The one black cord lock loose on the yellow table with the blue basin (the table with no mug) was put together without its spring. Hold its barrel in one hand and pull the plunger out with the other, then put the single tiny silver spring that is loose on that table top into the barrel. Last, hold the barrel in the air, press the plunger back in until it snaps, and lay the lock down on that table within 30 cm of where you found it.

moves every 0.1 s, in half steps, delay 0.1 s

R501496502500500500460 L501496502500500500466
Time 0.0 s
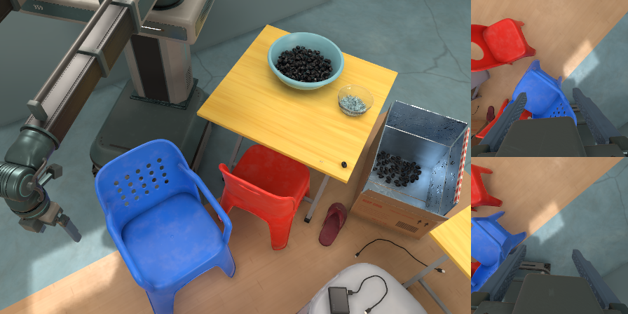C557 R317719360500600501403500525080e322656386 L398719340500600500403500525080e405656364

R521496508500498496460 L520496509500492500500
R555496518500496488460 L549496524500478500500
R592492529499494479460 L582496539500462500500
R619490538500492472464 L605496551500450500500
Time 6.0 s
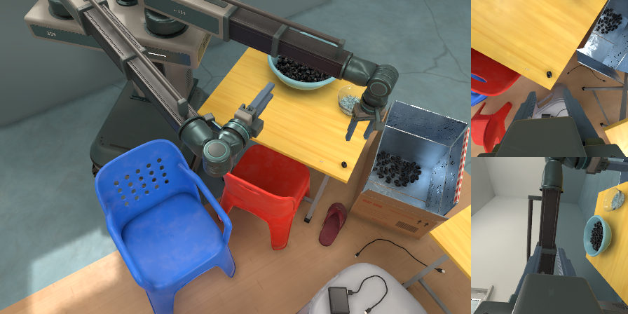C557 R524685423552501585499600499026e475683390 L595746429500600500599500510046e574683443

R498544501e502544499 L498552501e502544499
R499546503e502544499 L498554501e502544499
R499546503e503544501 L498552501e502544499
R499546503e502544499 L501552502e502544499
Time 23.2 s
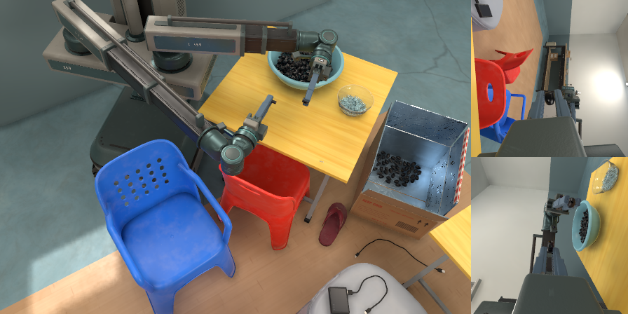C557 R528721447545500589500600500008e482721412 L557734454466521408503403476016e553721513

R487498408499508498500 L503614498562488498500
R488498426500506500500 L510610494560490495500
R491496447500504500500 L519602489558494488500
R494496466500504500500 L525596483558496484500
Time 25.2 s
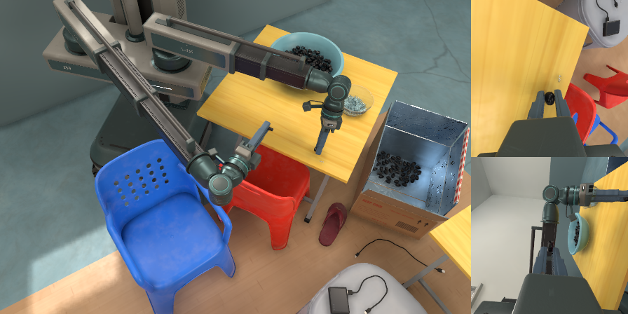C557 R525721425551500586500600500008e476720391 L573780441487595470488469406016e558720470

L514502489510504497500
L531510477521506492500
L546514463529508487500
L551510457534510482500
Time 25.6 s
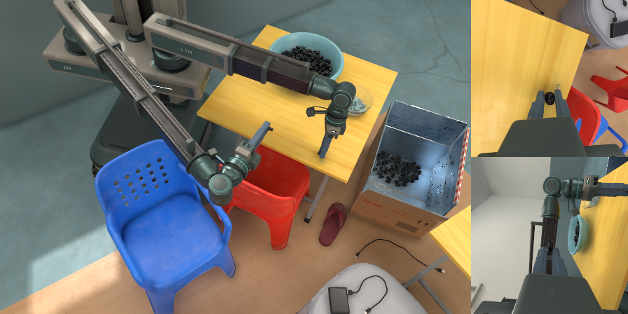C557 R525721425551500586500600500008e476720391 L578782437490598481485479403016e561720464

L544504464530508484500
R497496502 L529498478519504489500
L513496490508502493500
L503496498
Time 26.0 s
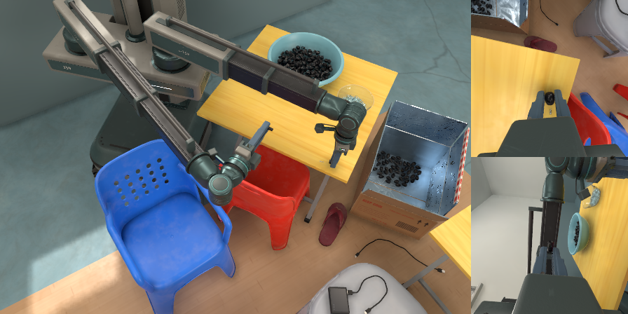C557 R525721425551500586500600500008e476720391 L586784431500600499479499402016e565720446

hold
hold
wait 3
R498498501 L498498501
R498500501 L498500501
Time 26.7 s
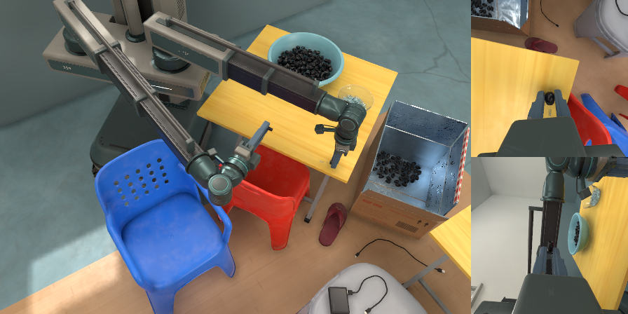C557 R525721425551500586500600500008e476721391 L586784430500600499478499402016e565721445

R500500500 L500500500
R501500502 L500498500
R499498503
L498496501
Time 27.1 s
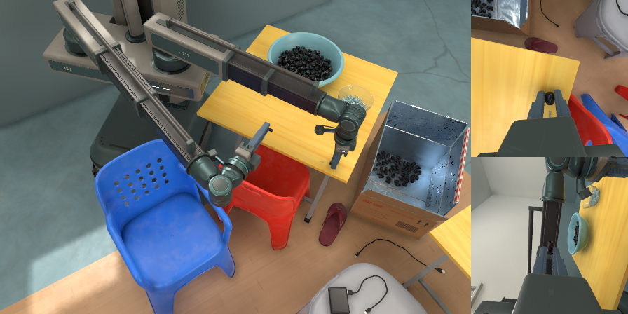C557 R525722424551500586500600500008e476721391 L587785430500600499478499402016e565721445

hold
hold
L498496501500500500510
hold
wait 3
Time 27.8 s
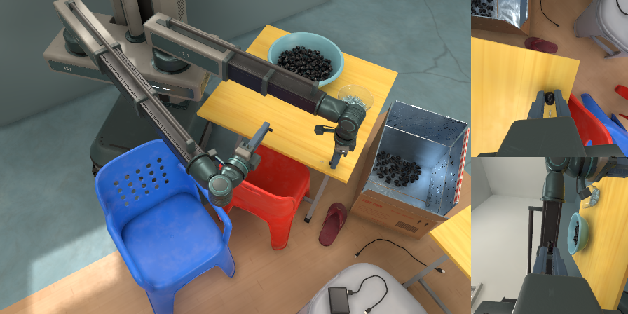C557 R525722425551500586500600500008e476721391 L586785430500600499478499402018e565721445

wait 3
L501494502
R498490501 L501490502
R498486501 L498486501
hold
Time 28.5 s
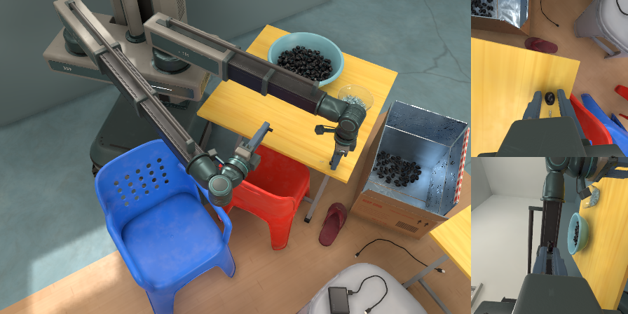C557 R525722425551500586500600500008e476721391 L587784430500600499478499402026e565721445

hold
hold
L490496503500502500500
L479494508500506500500
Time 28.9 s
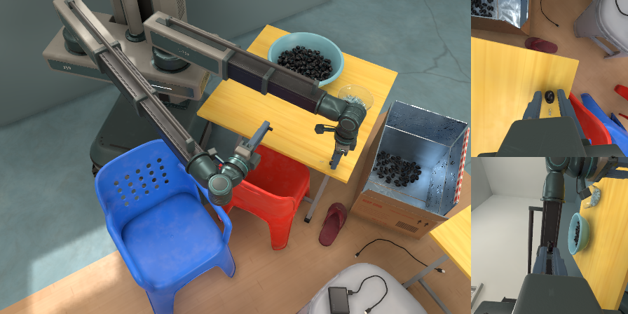C557 R525721424551500586500600500008e476720391 L586783430500600499478499402026e565720445

L469494511500510500500
L465494512500512500500
L462496511502514499500
L464496510502514499493
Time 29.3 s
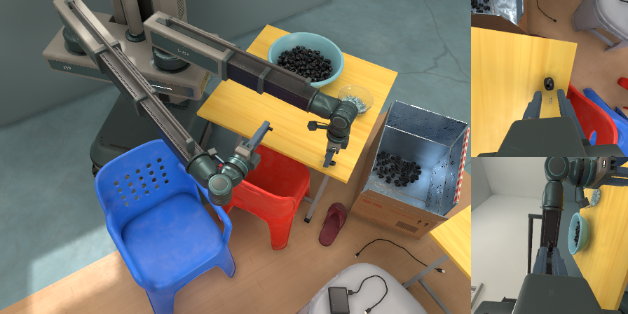C557 R525721424551500586500600500008e476720391 L580783432500600500471500404026e559720447

L473496509500510500500
L482496509
L490496503500502500500
hold
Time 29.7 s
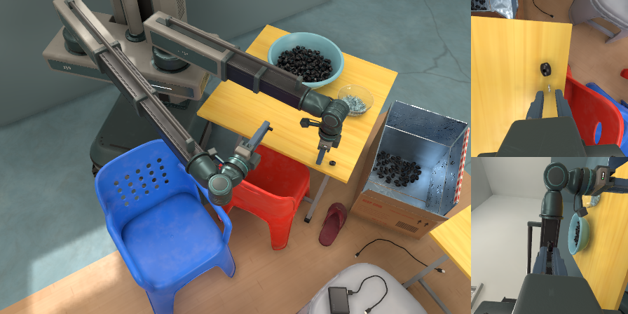C557 R525721424551500586500600500008e476720391 L574783434500600500465500406019e553720448

hold
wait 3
L498496504500502500500
L498496504498504501500
hold
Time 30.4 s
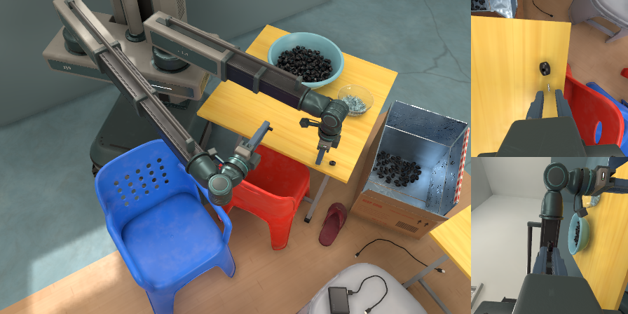C557 R525721424551500586500600500008e476720391 L574783434500600500464500407019e553720448

hold
L498496501
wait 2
R498498501
R498500501 L498498501
R498502501 L498502501
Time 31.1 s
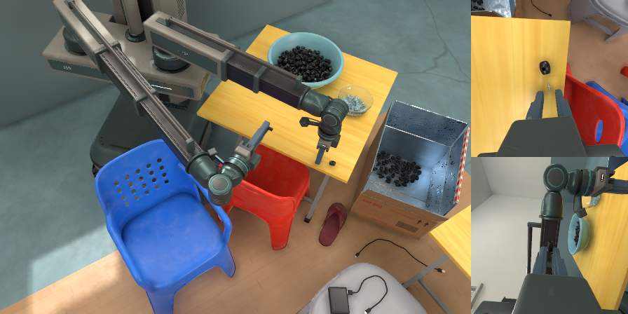C557 R525721424551500586500600500008e476720391 L574783434500600500463500407019e553720449

R499502503 L500504500
R499502503 L500502500
hold
L499496503
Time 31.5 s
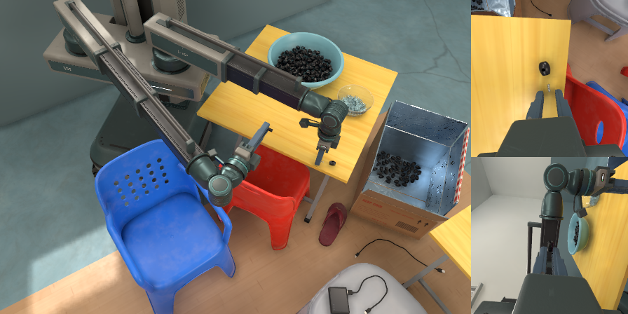C557 R525722425551500586500600500008e476722391 L574785434500600500463500407019e553722449

hold
hold
L498496501500500500487
hold
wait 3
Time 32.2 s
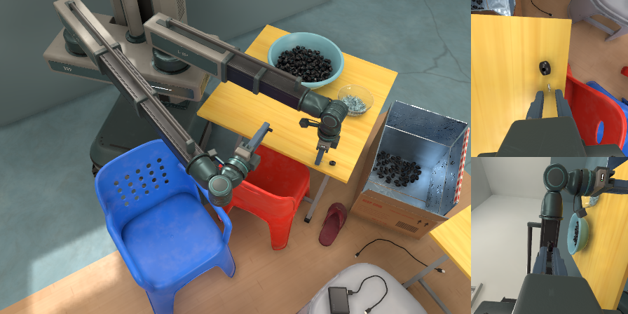C557 R525722425551500586500600500008e476722391 L574785434500600500463500407017e553722449

hold
L500496500500500500497
hold
hold
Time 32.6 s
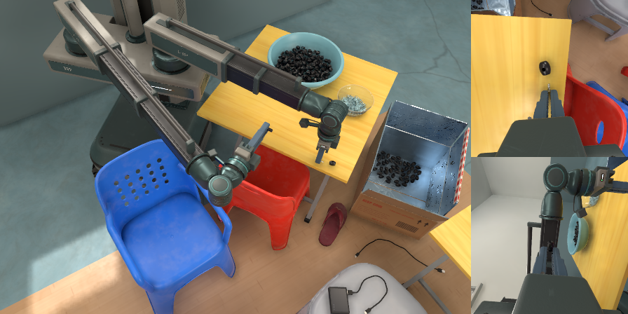C557 R525722425551500586500600500008e476722391 L574785434500600500463500407003e553722449

L498496501500500500509
hold
hold
hold
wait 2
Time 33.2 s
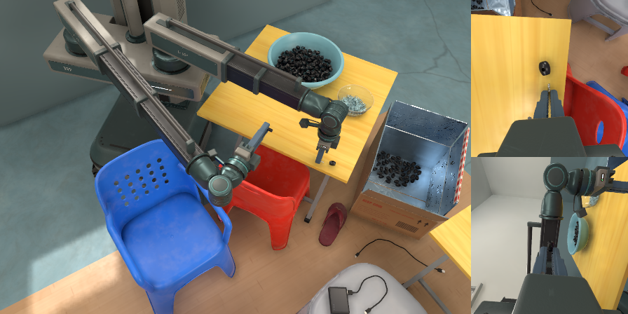C557 R525722425551500586500600500008e476722391 L574785434500600500463500407004e553722449

hold
hold
R498492501 L499492503
R498488501 L499488503
R498488501 L500488500
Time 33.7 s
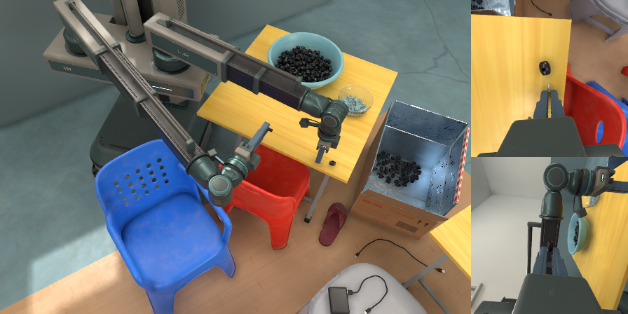C557 R525722425551500586500600500008e476722391 L574784434500600500463500407004e553722449

hold
hold
hold
L498494501
R498486501e500490500 L498484501e500490500
